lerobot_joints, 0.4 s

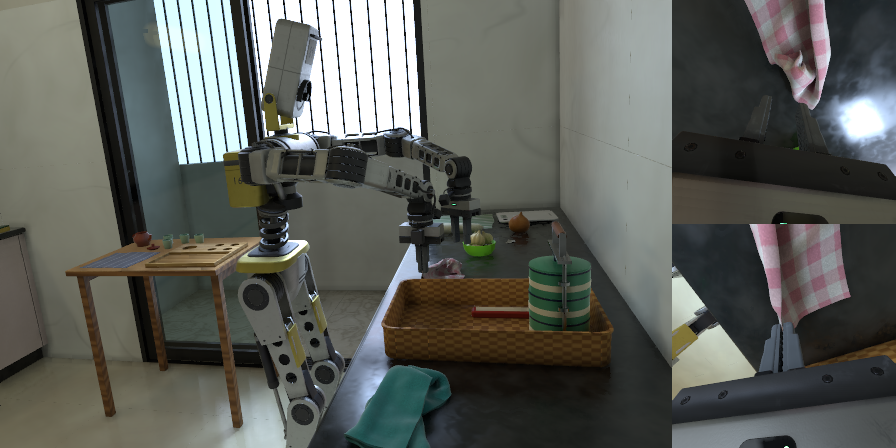R joints 90 29 -111 95 89 -70 -13, 446 -112 64, -1 0 -100, 98 -19 -1, 2. L joints 91 7 -108 59 100 -75 -81, 544 41 101, 1 0 -100, -76 65 0, 30. Torso joints 477. Base. Camera 605 -1472 495, -27 94 -21, 96 26 -9
{"right_j1.pos": 90.2, "right_j2.pos": 28.9, "right_j3.pos": -110.8, "right_j4.pos": 94.6, "right_j5.pos": 88.9, "right_j6.pos": -69.5, "right_j7.pos": -13.4, "right_grip.pos": 2, "left_j1.pos": 91.0, "left_j2.pos": 7.4, "left_j3.pos": -108.0, "left_j4.pos": 58.7, "left_j5.pos": 100.0, "left_j6.pos": -75.3, "left_j7.pos": -81.0, "left_grip.pos": 28, "t1.pos": 476.7, "forward.pos": 0.0, "left.pos": 0.0, "turn_left.pos": 0.0}

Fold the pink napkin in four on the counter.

{"right_j1.pos": 89.6, "right_j2.pos": 28.6, "right_j3.pos": -111.2, "right_j4.pos": 94.1, "right_j5.pos": 88.5, "right_j6.pos": -68.8, "right_j7.pos": -13.4, "right_grip.pos": 0, "left_j1.pos": 90.2, "left_j2.pos": 17.0, "left_j3.pos": -109.3, "left_j4.pos": 69.7, "left_j5.pos": 97.3, "left_j6.pos": -71.9, "left_j7.pos": -82.5, "left_grip.pos": 28, "t1.pos": 483.4, "forward.pos": 0.0, "left.pos": 0.0, "turn_left.pos": 0.0}
